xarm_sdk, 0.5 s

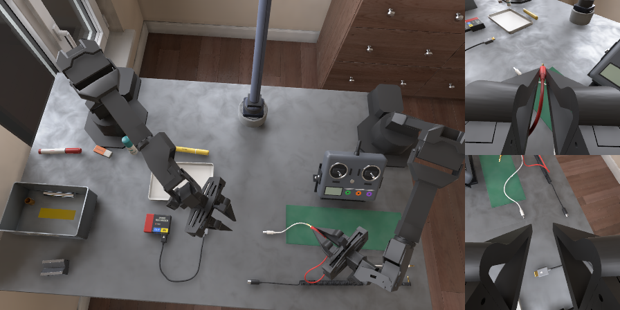R 420 -53 176, 28 62 -73, 95 -29 12, 25. L 416 185 120, -59 -65 -49, -72 69 -4, 7. Camera 579 -45 999, -39 -1 -92, -7 100 1
right.set_servo_cartesian([420.3, -52.9, 175.9, 170.7, -42.0, 79.1])
right.set_gripper_position(325)
left.set_servo_cartesian([415.8, 185.3, 119.9, -175.0, -60.6, -138.0])
left.set_gripper_position(89)

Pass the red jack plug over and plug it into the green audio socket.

right.set_servo_cartesian([420.5, -52.7, 176.0, 170.7, -42.0, 79.1])
right.set_gripper_position(323)
left.set_servo_cartesian([400.0, 223.5, 127.6, -174.9, -54.5, -157.2])
left.set_gripper_position(26)
